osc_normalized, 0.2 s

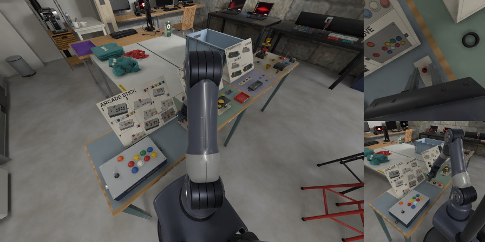R 503 -189 35, 34 -1 -94, -5 -100 0, 28. Camera 7 113 711, 55 -33 -77, -51 -86 0

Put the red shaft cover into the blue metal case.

[-0.001, -0.001, -0.002, 0.000, 0.000, 0.000, 0.62]
